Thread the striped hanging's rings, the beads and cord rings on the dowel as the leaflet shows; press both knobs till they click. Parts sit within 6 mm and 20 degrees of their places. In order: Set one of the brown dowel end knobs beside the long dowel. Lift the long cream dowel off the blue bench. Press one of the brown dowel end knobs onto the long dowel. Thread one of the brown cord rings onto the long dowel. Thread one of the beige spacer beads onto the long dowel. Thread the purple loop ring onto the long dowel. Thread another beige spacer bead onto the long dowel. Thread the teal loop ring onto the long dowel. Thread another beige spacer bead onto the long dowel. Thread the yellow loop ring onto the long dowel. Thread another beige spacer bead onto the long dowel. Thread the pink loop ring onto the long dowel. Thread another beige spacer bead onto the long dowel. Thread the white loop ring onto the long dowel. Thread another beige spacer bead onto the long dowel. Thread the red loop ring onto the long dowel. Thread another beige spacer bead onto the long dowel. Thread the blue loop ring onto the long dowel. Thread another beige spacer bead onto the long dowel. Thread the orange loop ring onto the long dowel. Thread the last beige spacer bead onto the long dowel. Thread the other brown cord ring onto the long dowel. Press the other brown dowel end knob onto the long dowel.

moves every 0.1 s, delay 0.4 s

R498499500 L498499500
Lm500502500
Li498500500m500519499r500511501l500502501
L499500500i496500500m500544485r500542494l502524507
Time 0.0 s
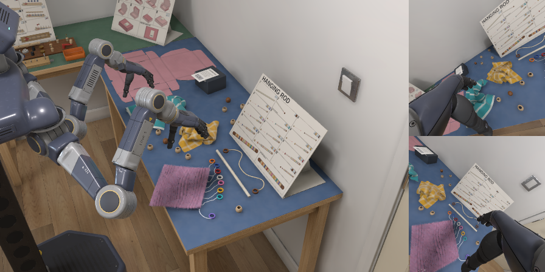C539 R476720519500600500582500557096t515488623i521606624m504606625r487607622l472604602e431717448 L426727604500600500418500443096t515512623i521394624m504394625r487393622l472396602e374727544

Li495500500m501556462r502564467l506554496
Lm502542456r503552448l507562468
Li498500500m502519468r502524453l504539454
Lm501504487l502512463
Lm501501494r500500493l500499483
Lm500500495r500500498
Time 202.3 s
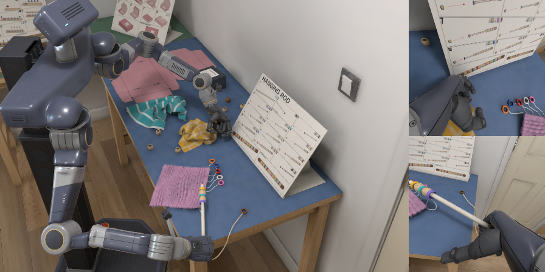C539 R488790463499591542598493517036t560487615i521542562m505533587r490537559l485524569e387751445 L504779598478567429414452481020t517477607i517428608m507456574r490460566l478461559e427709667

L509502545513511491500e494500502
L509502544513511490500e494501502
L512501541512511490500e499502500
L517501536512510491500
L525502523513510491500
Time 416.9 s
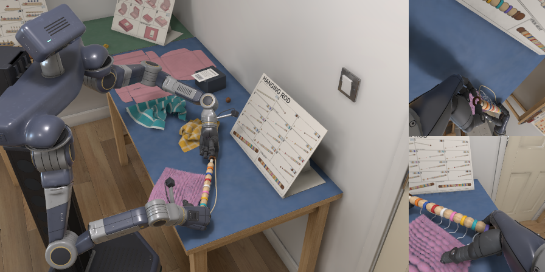C539 R488787496508581558600496492031t560487615i521532598m505534575r490537559l485524569e385765445 L498771549494503400494400498010t518471607i518437608m506455564r490458557l478459552e432730640

L498500495
L498500496
L499500497
hold
hold
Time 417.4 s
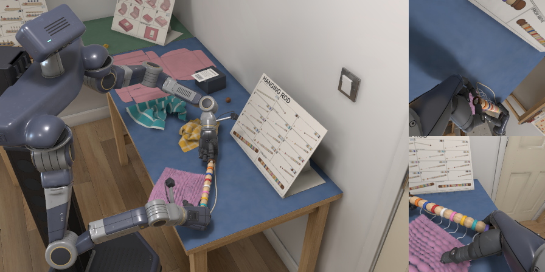C539 R488787496508581558600496492031t560487615i521532598m505534575r490537559l485524569e385765445 L497772546494503400494400498010t518471607i518437608m506455564r490458557l478459552e433731639

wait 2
L499499499
L498499497
L498499496
L499500497
hold
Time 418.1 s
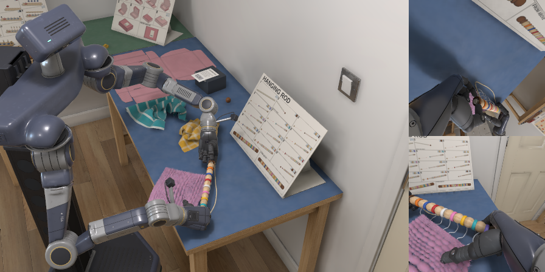C539 R488787496508581558600496492031t560487615i521532598m505534575r490537559l485524569e385765445 L497772545494503400494400498010t518471607i518437608m506455564r490458557l478459552e434731639

hold
hold
hold
Lt500499499i500502499
Lt500501500i500499500
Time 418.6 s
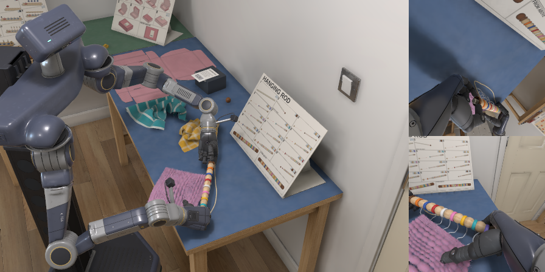C539 R488787496508581558600496492031t560487615i521532598m505534575r490537559l485524569e385765445 L497772544494503400494400498010t518471607i518437608m506455564r490458557l478459552e434731638

Lt500502500i500498500
Lt500504501i500497500
Lt499505501i499494500m500500501r500500501l500500501
Lt499509501i499489499m500501505r500500503l500500503
Lm500500506r500500504
Lt499504499m500500506r500500504l501502505
Lm500500505r500500503l500501503
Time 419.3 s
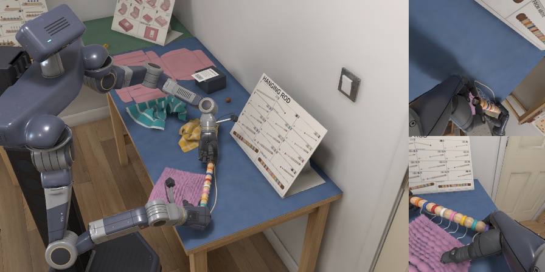C539 R488787496508581558600496492031t560487615i521532598m505534575r490537559l485524569e385765445 L497772544494503400494400498014t518474607i518435608m506455564r490458557l478459552e434731638

Lm500501504
Lr500500502l500500502
hold
L499499502m500500501
L499499504r500501501
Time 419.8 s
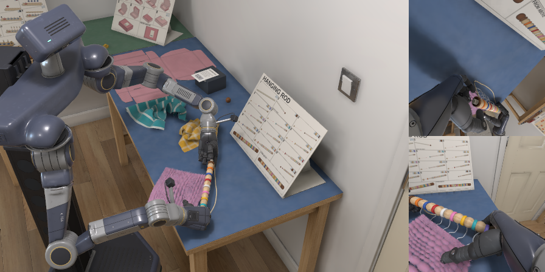C539 R488787496508581558600496492031t560487615i521532598m505534575r490537559l485524569e385765445 L497772544494503400494400498026t516481607i517424607m506456572r490458562l478460557e434731638

L501498511l501501501
L502497518r500501501e496496506
L503497525502500499500r500501501e495492508
L504498531505501498500e495489509
L506499537509503496500r500501501e498484509
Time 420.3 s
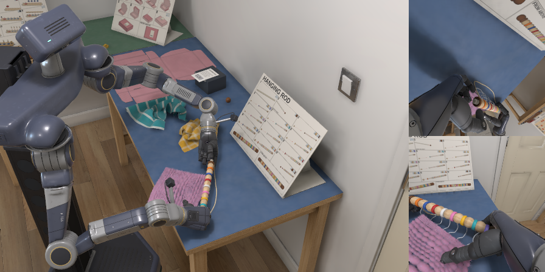C539 R488787496508581558600496492031t560487615i521532598m505534575r490537559l485524569e385765445 L497772545494503400494400498026t516481606i517424607m506457574r490458564l478460559e433731639

L507500541513505494500e500480509
L507500544515505494500e502478508
L508501546516505493500e501477508
L507502545517506493500e502478506
L507501545517506493500e502478505
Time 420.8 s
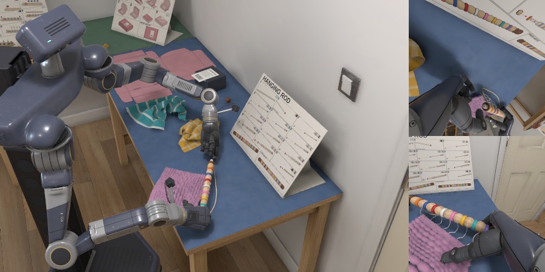C539 R488787496508581558600496492031t560487615i521532598m505534575r490537559l485524569e385766445 L499772562492513401490401488026t516481606i517424607m506457574r490460566l479461560e431724644

L507501545517506493500e502480504
L507502545517505493500e500482504
L507501545516505493500e498483504
L507501545516506493500e501485502
L507502544517506494500e501486501
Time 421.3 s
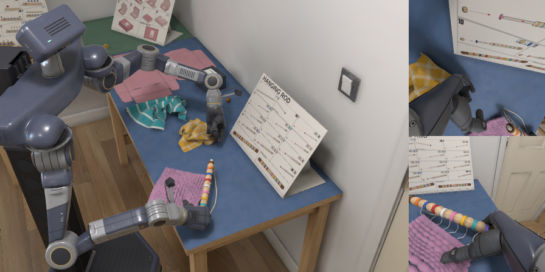C539 R488787496508581558600496492031t560487615i521532598m505534575r490537559l485524569e385766445 L503774587485544411475412460026t516481606i517424607m506457574r490460566l479461560e430712648

L507502544517505493500e499487502
L507502544517505493500e498488502
L506502544517506493500e497491502
L507502544517506493500e496493502
L507502543517505493500e498493501
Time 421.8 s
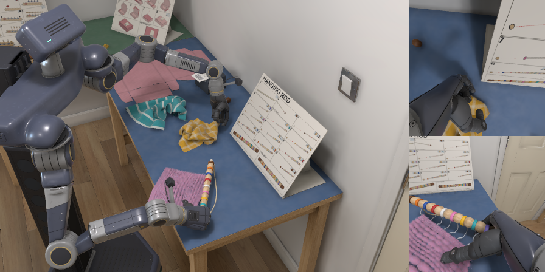C539 R488787496508581558600496492031t560487615i521532598m505534575r490537559l485524569e385766445 L507776613483571431461431439026t516481606i517424607m506457574r490460566l479461560e429703650

L506502543517505493500e498492502
L506502544517506492500
L506503544517506493500
L506503543517505493500
L506503541516505493500e499499501
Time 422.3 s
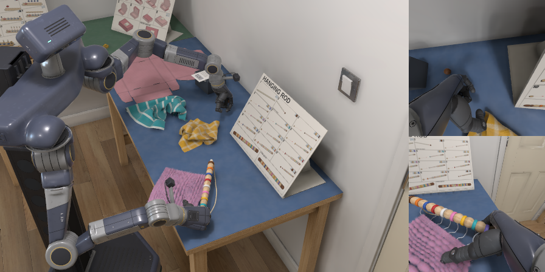C539 R488787496508581558600496492031t560487615i521532598m505534575r490537559l485524569e385766445 L511778639487590459447459426026t516481606i517424607m506457574r490460566l479461560e427699651

L505503539515505493500e499499501
L504502531512504495500
L502502521508502496500
L501500510505501498500
L499499503502500499500
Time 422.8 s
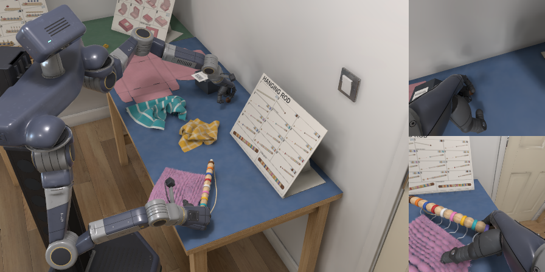C539 R488787496508581558600496492031t560487615i521532598m505534575r490537559l485524569e385766445 L515781664496599489435489425026t516481606i517424607m506457574r490460566l479461560e425699652

hold
hold
hold
hold
hold
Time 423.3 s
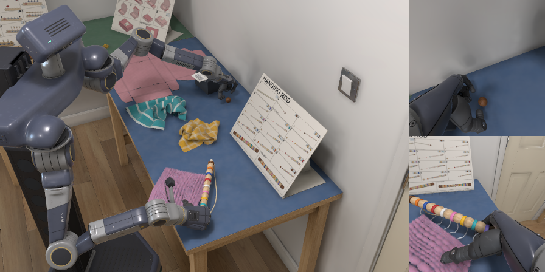C539 R488787496508581558600496492031t560487615i521532598m505534575r490537559l485524569e385766445 L516782673500600500432500426026t516481606i517424607m506457574r490460566l479461560e425700652

hold
L499499498
hold
hold
hold
L500507499
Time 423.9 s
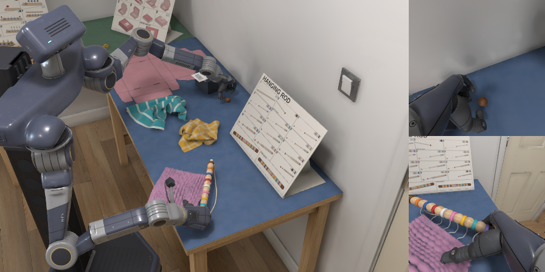C539 R488787496508581558600496492031t560487615i521532598m505534575r490537559l485524569e385766445 L516782672500600500433500426026t516481606i517424607m506457574r490460566l479461560e425700652

L501515499500501500500
L501516499
L500512500
L500507500
L499504499500500500500
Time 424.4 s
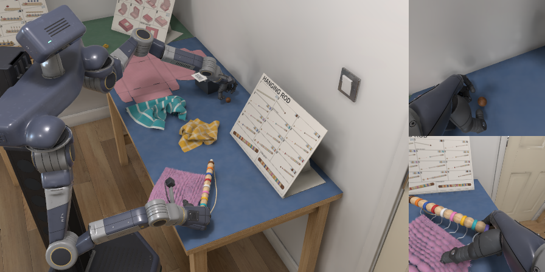C539 R488787496508581558600496492031t560487615i521532598m505534575r490537559l485524569e385766445 L516784672500600500432500426026t516481606i517424607m506457574r490460566l479461560e425702652

hold
L499499499
hold
hold
Lt501498500i500502501
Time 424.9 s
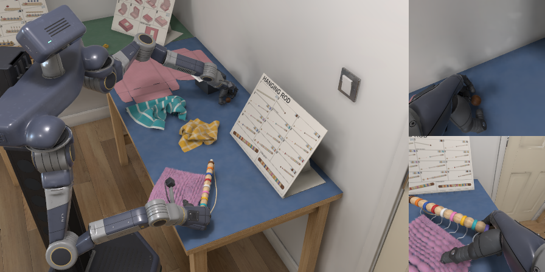C539 R488787496508581558600496492031t560487615i521532598m505534575r490537559l485524569e385766445 L517790672500600500432500427026t516481606i517424607m506457574r490460566l479461560e426705651

Lt501495500i500505501
Li500505500
Li500505500
Lt500499500i501505500
Li501505500
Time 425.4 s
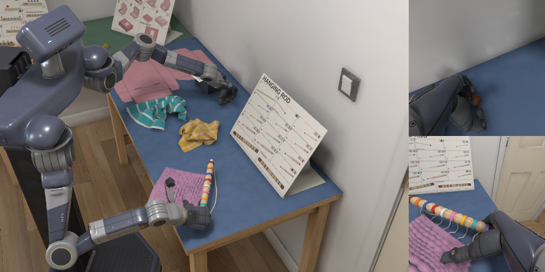C539 R488787496508581558600496492031t560487615i521532598m505534575r490537559l485524569e385766445 L517790672500600500432500427025t516480606i517425608m506457574r490460566l479461560e426705651

Lt500498500i500505500
Lt500497500i500505500
Lt500496500i500505500
Lt501496500i501505500
Li500501500
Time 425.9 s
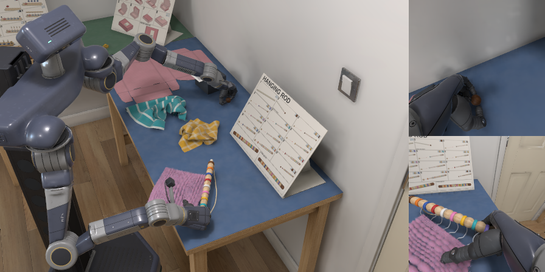C539 R488787496508581558600496492031t560487615i521532598m505534575r490537559l485524569e385766445 L517790672500600500432500427016t517476607i518433608m506457574r490460566l479461560e426705651

Lt500499499i500502499m500500499r500500499l500500499
Lt500498498i501504497m500500497r500500497l500500497
Ll501500497
Lt500496499i501505498m500500497r500500497
Lm500500497r500500497l501499497
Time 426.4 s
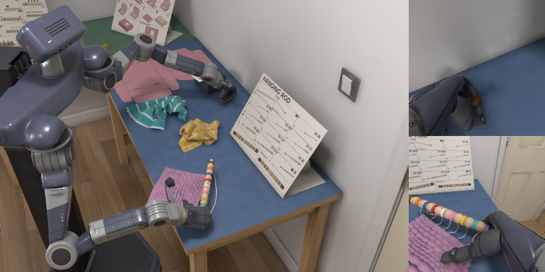C539 R488787496508581558600496492031t560487615i521532598m505534575r490537559l485524569e385766445 L517790672500600500432500427011t518473607i518437609m506457574r490460566l479461560e426705651

Lm500500497
Lm500500497r500500497
L499492499m500500497r500499497l500500498e501494500
L498484498e500487501
L495478492497499501500m500499497l500499498
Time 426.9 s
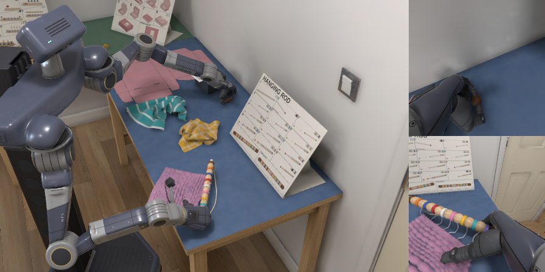C539 R488787496508581558600496492031t560487615i521532598m505534575r490537559l485524569e385766445 L517790672500600500432500427009t518471607i518437608m506457570r490460562l479461555e426705651

L491478483494498503500
L487479473490498504500r500499499l500499499
L484481465487497505500
L481482460485496506500e491488503
L480483459484496506500e491490503
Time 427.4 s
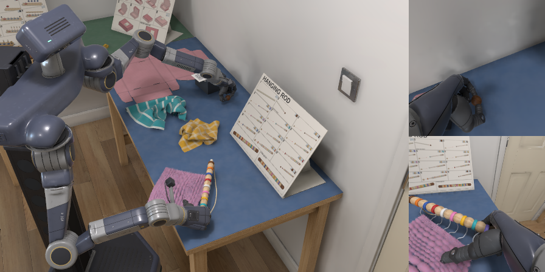C539 R488787496508581558600496492031t560487615i521532598m505534575r490537559l485524569e385766445 L516783670499600497433497426009t518471607i518437608m506456565r490459558l479460553e425699652

L479483458484496506500e491493503
L479484458484497507500e493495502
L480484458484497507500e493497502
L480484458484496507500e493498502
L480484458484496506500e493499502
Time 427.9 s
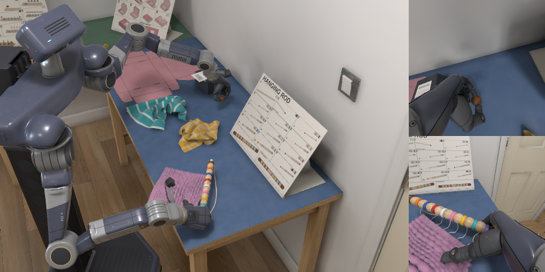C539 R488787496508581558600496492031t560487615i521532598m505534575r490537559l485524569e385765445 L507773649491595472439472426009t518471607i518437608m506456565r490459558l478459552e419693654

L479485458484496506500e493502502
L481487457483496507500e497503501
L485490457483496507500
L491496456484496506500
L497502454483496506500
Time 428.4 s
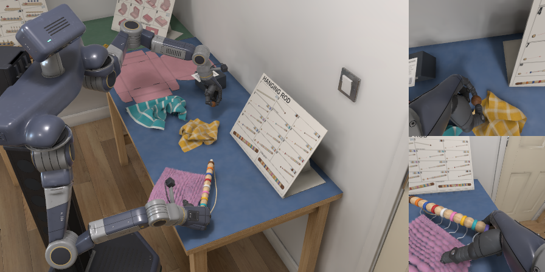C539 R488787496508581558600496492031t560487615i521532598m505534575r490537559l485524569e385766445 L496765625484582445448446434009t518471607i518437608m506456565r490459558l478459552e414692655

L502508453483496507500e517522495
L505511454483496507500e521525492
L506512453483496506500e519528491
L506512453483496506500e519529489
L506512453484496506500
